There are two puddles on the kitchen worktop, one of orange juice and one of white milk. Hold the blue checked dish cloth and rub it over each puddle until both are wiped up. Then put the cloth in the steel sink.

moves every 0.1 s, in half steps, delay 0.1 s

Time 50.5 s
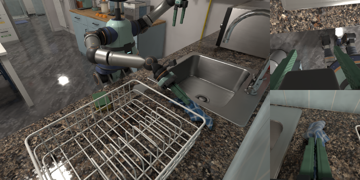C538 R553602366563546438430500429004e448579424 L574570522499600500428500431080e573541586

R452422531502508501500
R454428529502508501500
R460436525502508501500
R474456518
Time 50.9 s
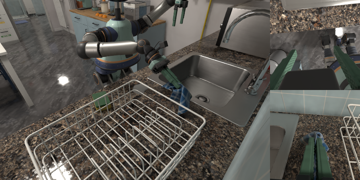C538 R544588371560547435426501433004e439573424 L574570522499600500428500431080e573541586

hold
hold
hold
hold
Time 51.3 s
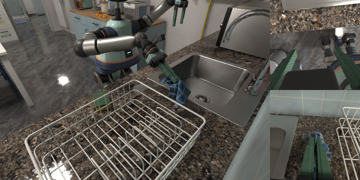C538 R543586372559547434426501433004e438572424 L574570522499600500428500431080e573541586

hold
hold
hold
hold
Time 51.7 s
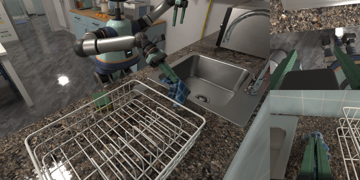C538 R543586372559547435426501433004e438572424 L574570522499600500428500431080e573540586

hold
R472502528504502506500
R444504556513502511500e454482502
R428504571516502513500
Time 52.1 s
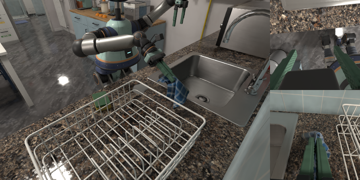C538 R537586378557552436425501434004e433570424 L574570522499600500428500431080e573540586

R425508576518502515500
R425512576519504518500
R424516576521504519500
R432528566515502512500
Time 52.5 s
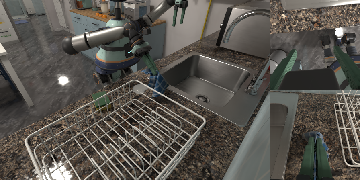C538 R521589394549566443423500436004e423568425 L574570522499600500428500431080e573540586

R443546553
R454560542e450520507
R458568537498502499500e454522508
R463562535
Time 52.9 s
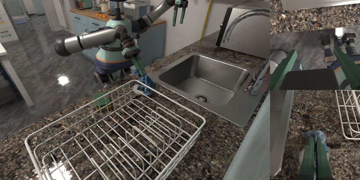C538 R510601404547567443423500436004e412573426 L574570522499600500428500431080e573540586

R463556535500500500500
R462550537
R464542538
R467534536
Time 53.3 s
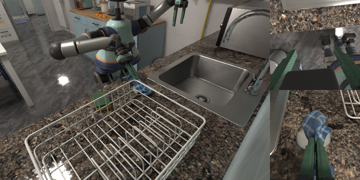C538 R501612413548567443423500436004e404578428 L574570522499600500428500431080e573540586

R468528533
R481518521
R493506508502500501500
hold
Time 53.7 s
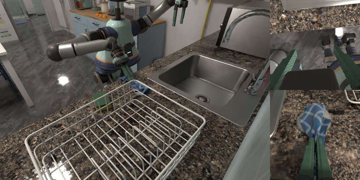C538 R497615416548567443423500436004e400579429 L574570522499600500428500431080e573540586

hold
hold
hold
R486502465
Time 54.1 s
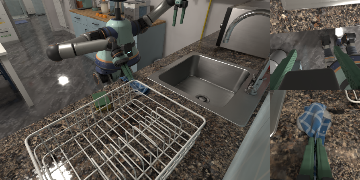C538 R497615416548567443423501436004e400579429 L574570522499600500428500431080e573540586

R473502432498502499500
R487502418
R518500421
R549500440e543484478
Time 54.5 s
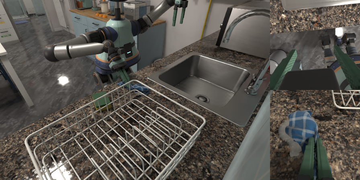C538 R496616400547567443423500437004e397581431 L574570522499600500428500431080e573540586

R569500460e565480470
R578498492
R576500521
R560498549
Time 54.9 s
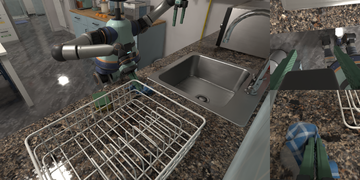C538 R512616397547567443423500437004e412578425 L574570522499600500428500431080e573540586

R539498571
R509500581
R479502578
R449500564e469494507
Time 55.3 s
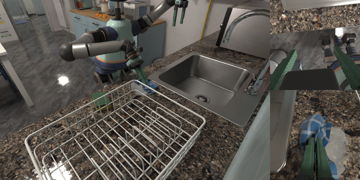C538 R515616414547567442423500437004e419577424 L574570522499600500428500431080e573540586

R428500541
R420502508502500501500
R422502479503500503500
R438500450502500501500
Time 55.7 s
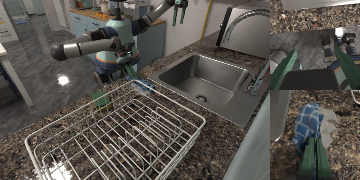C538 R497616415547567443423500437004e402579429 L574570522499600500428500431080e573540586

R461498429498500499500
R491500417498500499500
R522500421
R551500434
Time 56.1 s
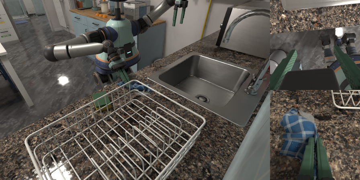C538 R496616400547567442423500437004e396581432 L574570522499600500428500431080e573540586

R572500459e571484467
R583500491e583480468
R582498521e581480473
R563498552
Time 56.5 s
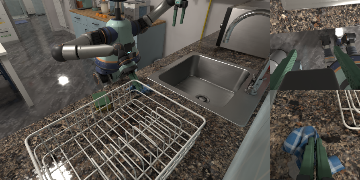C538 R512616397547567443423500437004e412578425 L574570522499600500428500431080e573540586

R542500574
R508502585
R478500584
R447500565
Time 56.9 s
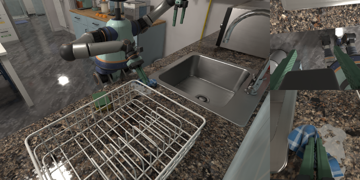C538 R515616414547566442423500437004e419576424 L574570522499600500428500431080e573540586

R426500542502500501500
R415500508503500503500
R416502478505500504500
R432502448502500501500
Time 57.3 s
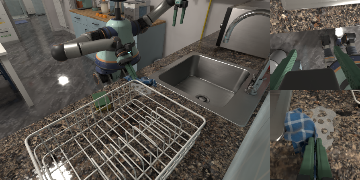C538 R498616417547568443422500437004e402579429 L574570522499600500428500431080e573540586

R458500426497500497500
R492500415
R522498414e514492492
R554500433
